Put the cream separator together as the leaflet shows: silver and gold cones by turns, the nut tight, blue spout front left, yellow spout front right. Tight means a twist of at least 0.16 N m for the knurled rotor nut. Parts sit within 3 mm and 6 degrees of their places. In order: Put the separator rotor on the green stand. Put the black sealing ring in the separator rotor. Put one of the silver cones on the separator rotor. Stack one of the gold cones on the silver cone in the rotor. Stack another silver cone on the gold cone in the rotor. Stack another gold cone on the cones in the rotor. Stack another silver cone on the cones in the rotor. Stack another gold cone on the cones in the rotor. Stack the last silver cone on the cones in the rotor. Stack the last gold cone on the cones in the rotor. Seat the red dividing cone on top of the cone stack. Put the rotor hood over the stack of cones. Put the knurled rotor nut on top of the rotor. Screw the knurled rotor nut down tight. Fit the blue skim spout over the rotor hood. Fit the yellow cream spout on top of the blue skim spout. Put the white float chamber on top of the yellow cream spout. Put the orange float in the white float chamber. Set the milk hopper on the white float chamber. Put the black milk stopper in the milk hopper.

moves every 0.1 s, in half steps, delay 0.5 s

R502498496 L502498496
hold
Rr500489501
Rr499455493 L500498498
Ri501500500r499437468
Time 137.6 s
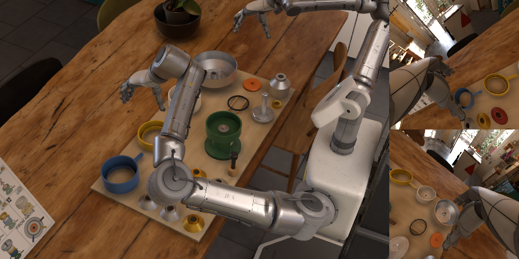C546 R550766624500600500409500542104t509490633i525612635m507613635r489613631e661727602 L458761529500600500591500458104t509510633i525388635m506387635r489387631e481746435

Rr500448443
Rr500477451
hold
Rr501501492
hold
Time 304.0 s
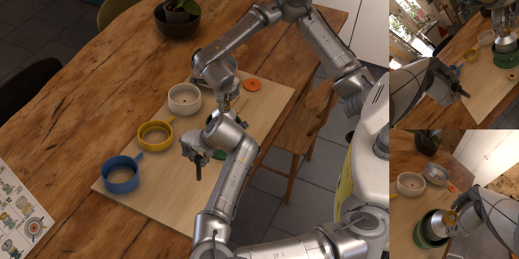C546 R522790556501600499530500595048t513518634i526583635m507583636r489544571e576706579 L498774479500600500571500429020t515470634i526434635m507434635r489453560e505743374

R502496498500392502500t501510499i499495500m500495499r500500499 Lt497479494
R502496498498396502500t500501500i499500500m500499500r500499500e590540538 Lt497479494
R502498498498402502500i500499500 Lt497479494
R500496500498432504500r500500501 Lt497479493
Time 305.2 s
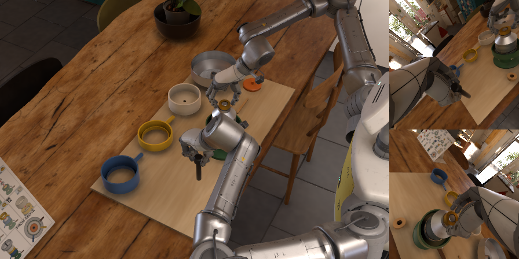C546 R522790556501600501400501500043t514521634i526580635m507580635r489544571e618718601 L498774480500600500571500429020t515470634i526434635m507434635r489453560e505743374

Rt501515498i499496499m500495498r500500497 Lt497479493
Rt501514498 Lt497479493
R502498498500502500500t501513497i499496499m499495498r500500497 Lt497479493
R502498496500532498500t501514497i500495499m499493498r500500497 Lt497479494
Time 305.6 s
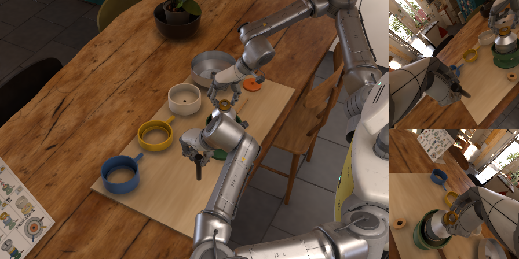C546 R522790556500600500400500500037t514523634i526576635m507576635r489544571e619718601 L499774479500600500571500429020t515470634i526434635m507434635r489453560e505743374

R500498496500570498500t501514497r500500497 Lt497479494
R500498496502594500500t500515497i499494499r500500497e423456469 Lt497479494
R500498498504604500500t501517496i499493498m500492497r500501497 Lt497479493
R500498498504608500500t501519495i499492498m500491497r500501497 Lt497479493
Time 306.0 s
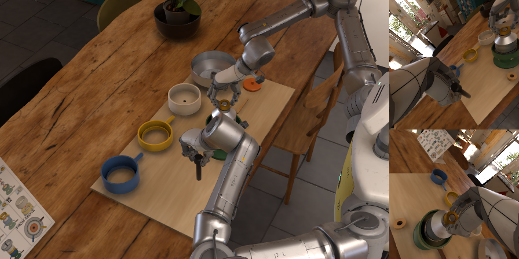C546 R522790556500600500400500500034t514524634i525574635m507574635r489544569e619718601 L499774479500600500571500429020t515470634i526434635m507434635r489453560e505743374

R500498498502608500500t501520495m500490497r500501497e386464443 Lt497479493
R502498498502608500500t501520495r500501497 Lt497479493
R502498498504608498500t501520495 Lt497479494
R502498496502608498500t501520495r500501499 Lt497479494
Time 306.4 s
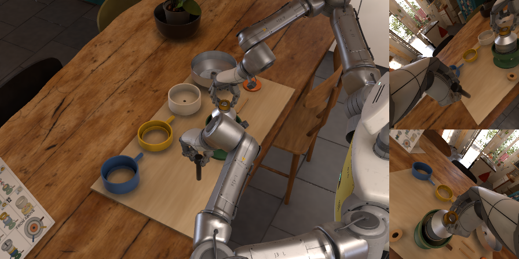C546 R522790556501600499409501541033t514525634i526574635m506574635r489544565e611713598 L499774479500600500571500429020t515470634i526434635m507434635r489453560e505743374

R502498496502608498500t500520495r500501499e424508457 Lt497479494
R502498498502608498500t500520495i499492498 Lt497479493
R502498496500608498500t500520495 Lt497479493
R502498496500608498500t500520495e460528488 Lt497479493
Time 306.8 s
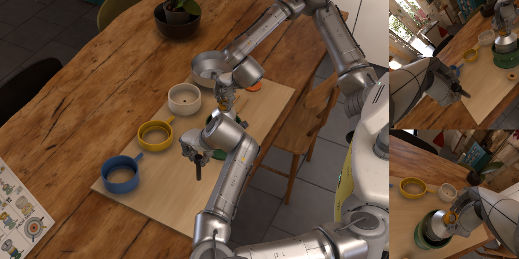C546 R522790556499600499465501594032t514525634i526574635m507574635r489545562e590706587 L498774479500600500571500429020t515470634i526434635m507434635r489453560e505743374

R502498498500608500500t500519495 Lt497479493
R502498498500606500500t500519495 Lt497479494
R504498498500606500500t500519495e497530516 Lt497479494
R502498496500606500500t500519495 Lt497479494
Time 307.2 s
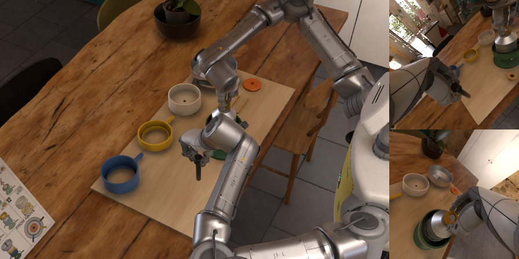C546 R522790556500600500542500591033t514525634i526574635m507574635r489546560e575708579 L498774479500600500571500429020t515470634i526434635m507434635r489453560e505743374

R502498496498606500500t500519495 Lt497479493
R502498498498606502500t500519495e534516536 Lt497479493
R502498498500606502500t500519495 Lt497479493
R502498498500606502500t500519495 Lt497479493
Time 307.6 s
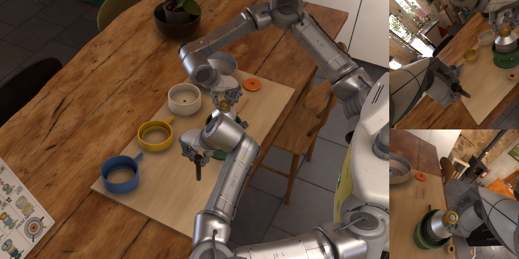C546 R522790555500600500594500533032t514525634i526574635m507574635r489546560e570714579 L498774479500600500571500429020t515470634i526434635m507434635r489453560e505743374

R502498498498608502500t500519495 Lt497479494
R502498498498608502500t499519495e582498538 Lt497479494
R502498498498606502500t499519495e588502536 Lt497479494
R502498496500606504500t499520495 Lt498479493
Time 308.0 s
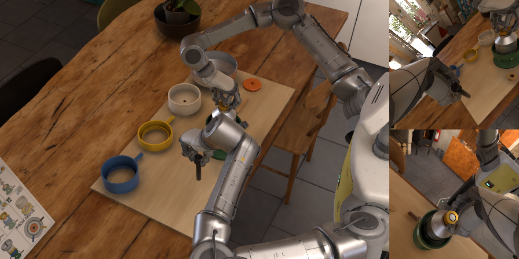C546 R522790555501600501590500457032t514525634i526574635m507574635r489546560e575718585 L498774479500600500571500429020t515470634i526434635m507434635r489453560e505743374

R502498498500608504500t499520495 Lt498479493
R502498498500606502500t499520495e587506522 Lt498479493
R502498498500602502500t499520495e575510517 Lt498479493
R500496496500582504500t499510498i499496499m500495498 Lt498479494
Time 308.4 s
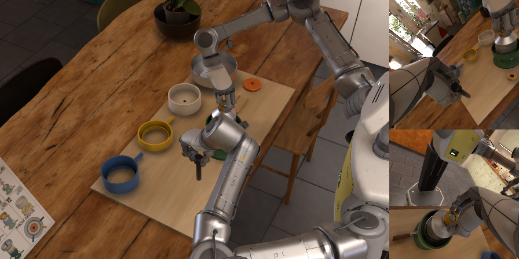C546 R522790555501600501532500405032t514525634i526574635m507574635r489546560e590718594 L499774480500600500571500429020t515470634i526434635m507434635r489453560e505743374

R500496496500548504500t500501500i500500501m500500501 Lt498479494
R500496496500520502500t500499500i500501500m500501500 Lt498479494
Ri500501500m500501500 Lt498479493
Ri500501499m500501499 Lt498479493
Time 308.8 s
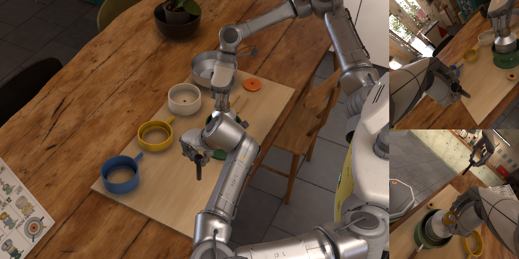C546 R522790556502600501456501410032t514525634i526574635m507574635r489546560e609718600 L499774479500600500571500429020t515470634i526434635m507434635r489453560e505743374

Rt500501500i500502500m500502500 Lt498479493
Rt500497499i500505500m500505500 Lt498479493
R502498496i500504500m500504500 Lt498479494
Rt500499500i500501500m500501500 Lt498479494
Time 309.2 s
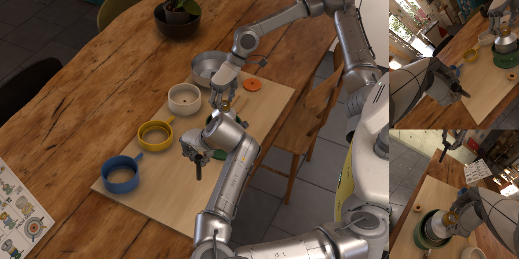C546 R522790555501600500424500435036t514523634i526574635m507575636r489546560e617718601 L499774479500600500571500429020t515470634i526434635m507434635r489453560e505743374

Rt500498500i500502500m500503500r500498504 Lt498479494
Ri500504500m500504500r500499505 Lt498479493
Rt500499500r500499507 Lt498479493
Rr500499506 Lt498479493
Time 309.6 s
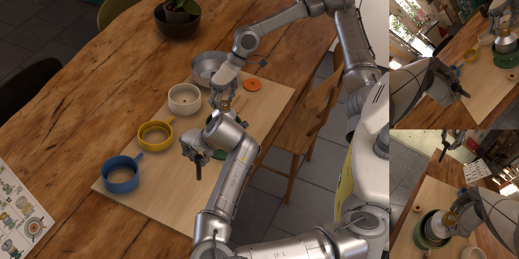C546 R522790555501600500424500435040t514521634i526577635m507577635r489546560e617718601 L499774480500600500571500429020t515470634i526434635m507434635r489453560e505743374

R502498498500468500500r500499505 Lt498479493
R502498498500426500500r500499504 Lt498479494
R500500496500400500500 Lt498479494
R500500496500392500500 Lt498479494
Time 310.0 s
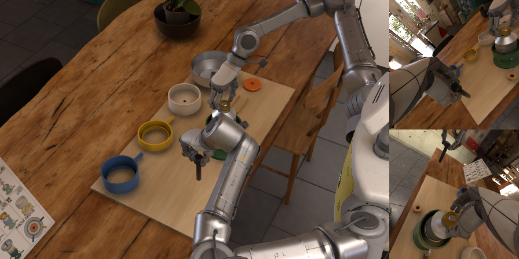C546 R522790555501600500424500435046t513519634i526581635m507582635r489545563e617718601 L498774479500600500571500429020t515470634i526434635m507434635r489453560e505743374

R502498494500390500500 Lt498479493
R502496494500392500500 Lt498479493
R502498494500390498500 Lt498479493
R502500496502392498500e398502457 Lt498479494
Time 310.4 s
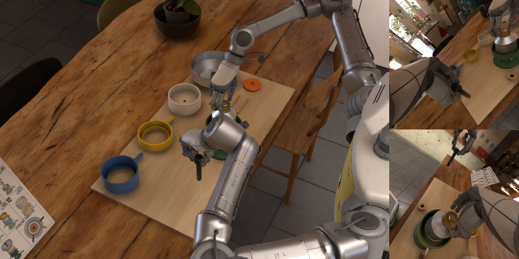C546 R522790555501600500442501418048t513518634i526583635m507583635r489544570e614720601 L499774479500600500571500429020t515470634i526434635m507434635r489453560e505743374

R502498496502392498500 Lt498479494i497512496
R502496496502392498500 Lt498479494
R502496498504390498500 Lt498479493
R502498498504390498500e440486455 Lt498479493
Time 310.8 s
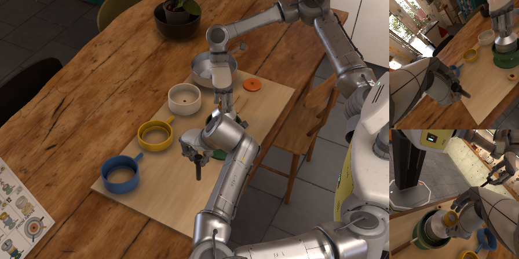C546 R522790555499600500518500402048t513518634i526583635m507583635r489543571e596724599 L498774479500600500571500429020t515470634i526434635m507434635r489453560e505743374

R502498496504392498500e452460448 Lt498479493
R502498498504392498500e468440445 Lt498479493
R502496498504390500500 Lt498479494
R502494500502390500500e497462476 Lt498479494
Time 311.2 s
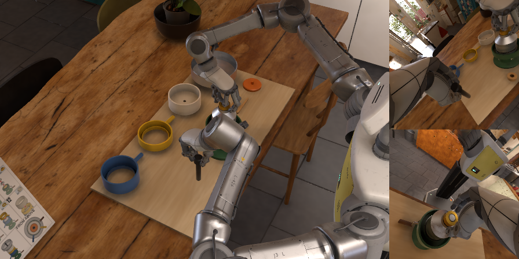C546 R522790555499600499583500444048t513518634i526583635m507583635r489543571e579724590 L498774479500600500571500429020t515470634i526434635m507434635r489453560e505743374

R502496502502392500500 Lt498479494
R502498502502392500500 Lt498479493
R502496500502392500500e534476510 Lt498479493
R502496498502390500500 Lt498479493
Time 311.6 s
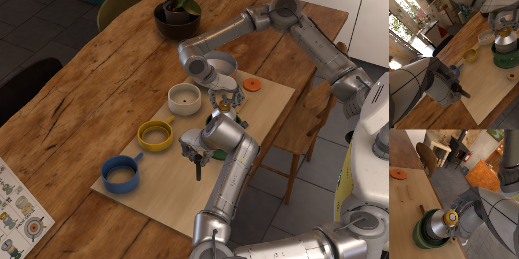C546 R522790555500600499598500520048t513518634i526583635m507583635r489543571e570717581 L498774479500600500571500429020t515470634i526434635m507434635r489453560e505743374

R502496498502390502500 Lt498479493
R500496500500392502500 Lt498479494
R500496500500392502500 Lt498479494
R500498498500392502500m500499500 Lt498479494
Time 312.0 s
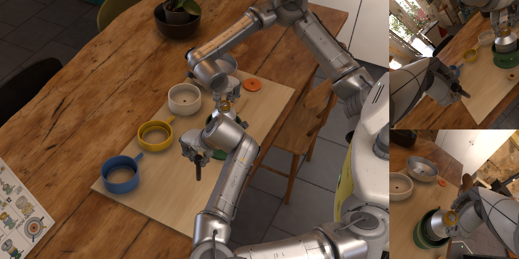C546 R522790556500600499554501584048t513518634i526583635m507583635r489543571e573710579 L498774479500600500571500429020t515470634i526434635m507434635r489453560e505743374

R502498498500392502500t500501500 Lt498479493
R502496498498392502500t500507499i500498500m500497499r500500499 Lt498479493
R502496498498394502500t500502500i500499500m500498500r501500500 Lt498479493
R502498498498398502500t500503500i500499500m500498500e581538530 Lt498479493
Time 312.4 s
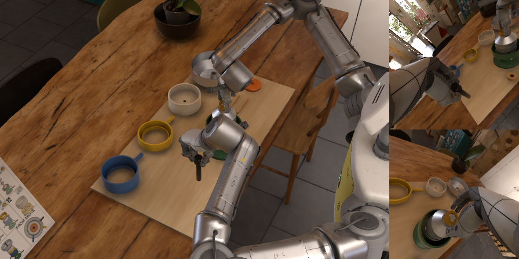C546 R522790556501600500477501597048t513518634i526583635m507583635r489543571e586708586 L498774479500600500571500429020t515470634i526434635m507434635r489453560e505743374

R500498500498422504500t500498501m500500501r500500501 Lt498479494
R498496500496462504500t500504500i500498500m500498500r499500500 Lt498479494
R500496498t500499500i500499500m500501500 Lt498479494
Rm500501500 Lt498479493i498511496
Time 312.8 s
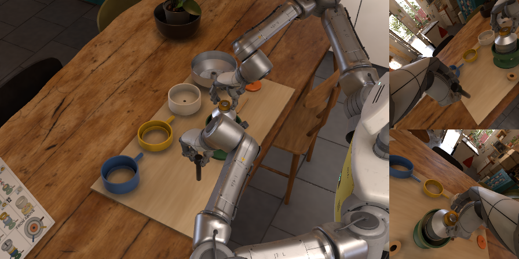C546 R522790555502600501415502552046t514520634i526583635m507582635r489543571e606714597 L499774479500600500571500429020t515470634i526434635m507434635r489453560e505743374

R502498498500500502500t500499500i500498500m500497500 Lt498479493
Ri500496500m500495500 Lt498479493
Rm500495500 Lt498479493
Ri500497500m500495500 Lt498479494
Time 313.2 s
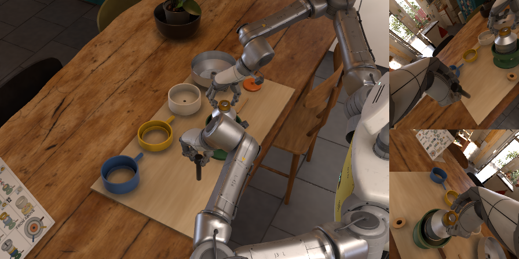C546 R522790556501600501400501500042t514522634i526581635m507580635r489543571e618719602 L499774480500600500571500429020t515470634i526434635m507434635r489453560e505743374

Ri500497500 Lt498479494
Ri500497500 Lt498479494
Ri500497501m499500500 Lt498479493
Rt500505499i499500500m500497499 Lt498479493
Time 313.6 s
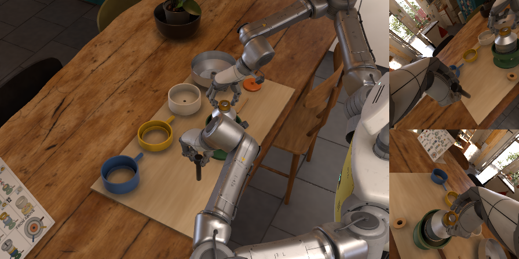C546 R522790556500600500400500499040t514521634i526579635m507578635r489543571e618720602 L498774479500600500571500429020t515470634i526433635m507434635r489453560e505743374

Rt501512498i499497499m500494498r500500497 Lt498479493
Rt501512498 Lt498479493
R502498496500522500500t501512498i500495499m500493498r501500497 Lt498479493
R502498496500560500500t500513498r501500497 Lt498479494
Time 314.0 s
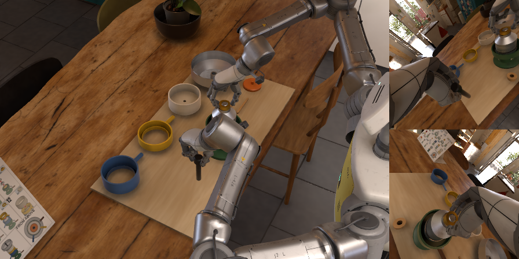C546 R522790556500600500400500500037t514521634i526574635m507574635r489543571e618720602 L498774479500600500571500429020t515470634i526433635m507434635r489453560e505743374

R502498496500590500500t501515497i499492498m499490497r500500497e429460473 Lt498479494
R500496496502604500500t501517496i499491498m499489496r500500497 Lt498479494
R500496496502608498500t501519496i499490498m499488496r500501497 Lt498479493
R502498496502608498500t501520495r500501497e384468447 Lt498479493
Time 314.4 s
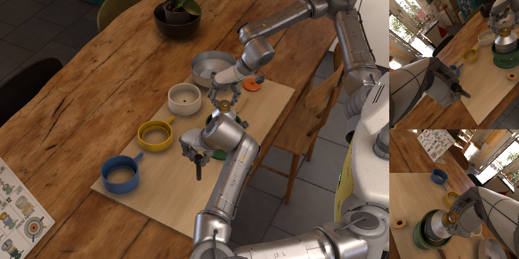C546 R522790556500600500400500501033t514524634i525574635m507573635r489543569e618720602 L499774479500600500571500429020t515470634i526433635m507434635r489453560e505743374

R502498496504610498500t501520495m500489496r500501497 Lt498479493
R502496496504610498500t501520495 Lt498479494
R502498496504610498500t501520495r500501498e406498450 Lt498479494
R502498496502610498500t501520495 Lt497479494
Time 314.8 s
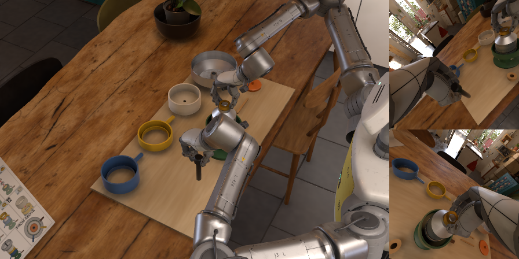C546 R522790556500600499422501562032t514525634i526573635m506573635r489544565e607713597 L498774479500600500571500429020t515470634i526433635m507434635r489453560e505743374

R502498496502608498500t501520495r500502499e434500455 Lt498479493
R502498496500608498500t501520495e448502462 Lt498479493
R502496496500594500500t501520495 Lt497479493
R502498496500552498500t501520495 Lt497479494
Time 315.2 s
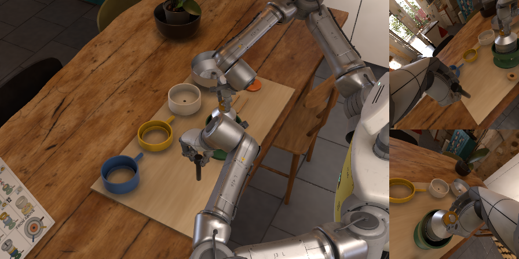C546 R522790556500600499490501600032t514525634i526573635m507572635r489545561e586709587 L498774479500600500571500429020t515470634i526433635m507434635r489453560e505743374

R502498498500516498500t501520495 Lt497479494
Rt501520495 Lt497479494
Rt501520495 Lt497479493
R502496496500514500500t501520495 Lt497479493
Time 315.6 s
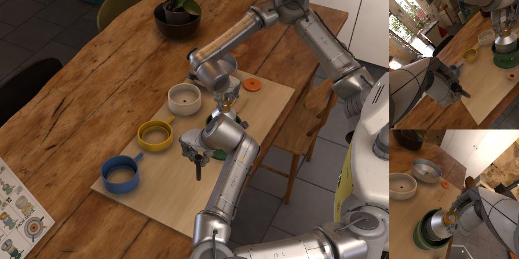C546 R523790556500600500564500577032t514525634i526573635m507573635r489547560e573709578 L498774479500600500571500429020t515470634i526433635m507434635r489453560e505743374

R502498496500552500500t501520495 Lt497479493
R502498496500586500500t501520495e488522503 Lt497479494
R502498498500598500500t501520495 Lt497479494
R500498498500584500500t501520495 Lt497479494
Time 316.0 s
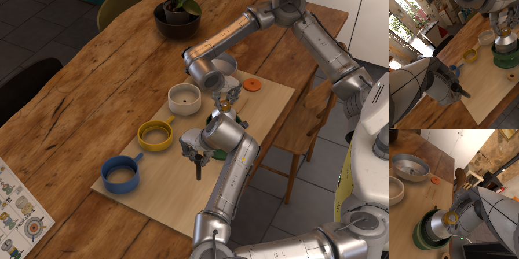C546 R523790556501600500574500567032t514525634i526573635m507573635r489547560e571710578 L499774479500600500571500429020t515470634i526433635m507434635r489453560e505743374

R502498498500546500500t501520495 Lt497479493i499511497
Rt501520495 Lt497479493
Rt501520495i497491497 Lt497479493
Rt501520495 Lt497479494
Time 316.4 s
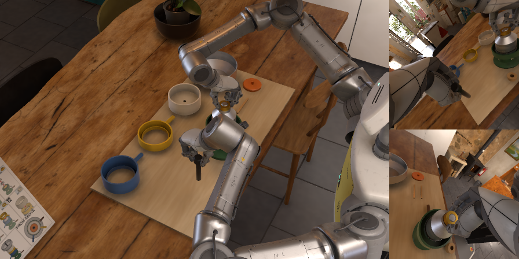C546 R523790555500600500596500530031t514525634i527573635m507573635r489547560e570713578 L498774479500600500571500429020t515470634i526433635m507434635r489453560e505743374

R502498500500514502500t501520495 Lt497479494m499510496
R502498500500542502500t501520495 Lt497479493
R502498500500554500500t501520495 Lt497479493
R502498500500536500500t501520495 Lt497479493
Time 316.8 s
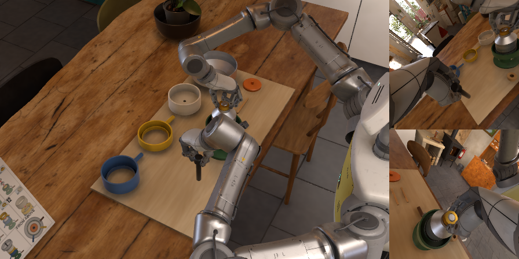C546 R523790555501600500600499501031t514525634i527573635m507572635r489547560e570716580 L498774479500600500571500429020t515469634i527434636m507434635r489453560e505743374

R502498502500514500500t501520495m500493498 Lt497479494i497511496
Rt501520495 Lt497479494
Rt501520495 Lt497479494
Rt500512498i499494499m500496499 Lt498479493m500509496
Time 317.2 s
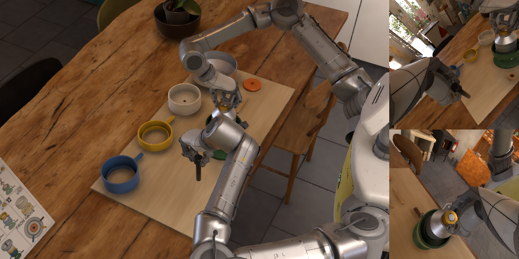C546 R523790555500600500599500483031t514525634i526573635m507570635r489547560e572716582 L498774479500600500571500429020t515470634i527434636m507434635r489453560e505743374

Rt500502500i500499500m500499500 Lt498479493
Rt500499500i500501500m500501500 Lt498479493
Lt497479493
Rt500500499i500501500 Lt497479493
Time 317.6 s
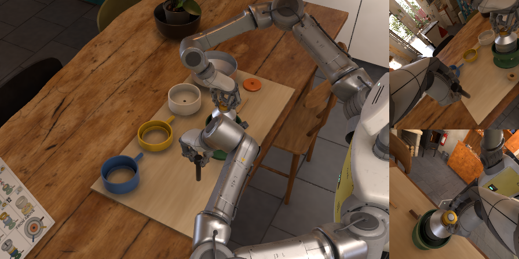C546 R522790555500600500597500474030t514525634i526574635m507570635r489547560e573717583 L498774479500600500571500429020t515470634i526434636m506434635r489453560e505743374

Rt500500499i500501500m500501500 Lt497479493
Rt499497500i500504500m500504500 Lt497479493
Rt499493500i500508500m500513500r500498504 Lt497479493
Rt499491500i499509500m500516499r500499505 Lt497479493
Rt499495500m500510500r500499506 Lt497479493
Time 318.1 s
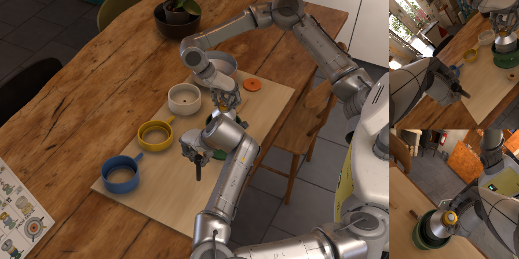C546 R522790555500600500596500473034t514523634i526575635m507571635r489547560e573717583 L498774479500600500571500429020t515470634i526434636m507434635r489453560e505743374

Rt500499500m500503500r500499506 Lt497479494
Rm500499500r500499505 Lt497479494
R502492498m500499500r500498504 Lt497479494
R502480498r500499502 Lt497479493
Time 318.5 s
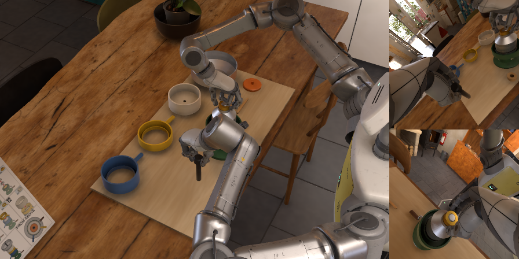C546 R522790555500600500596500473047t513518634i526582635m507580635r489546562e573717583 L498774479500600500571500429020t515470634i526434636m507434635r489453560e505743374

R502468498t500497500i500503500m500503500e498484492 Lt497479493
R502458498t499494500i500507500m500506500 Lt497479493
R502460498500484500500t498491500i500510500m500509500 Lt497479493
R502476498500442500500t498490500i500510500m500510500 Lt497479493
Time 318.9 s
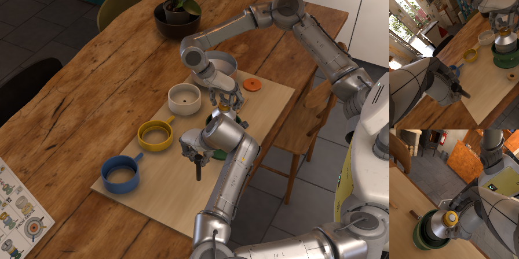C546 R522790555500600500596500473054t513515634i525586635m507587635r489544570e573717583 L498774479500600500571500429020t515470634i526434636m507434635r489453560e505743374

R502492498500406500500t498489500i500510500m500511500 Lt497479494
R500498496500390500500t498489500i500510500m500511500e482468463 Lt497479494
R500498498502388500500t498489500i500511500m500511500e496452462 Lt497479494
R504496498502388500500t499491499i500509500m500510500 Lt497479493
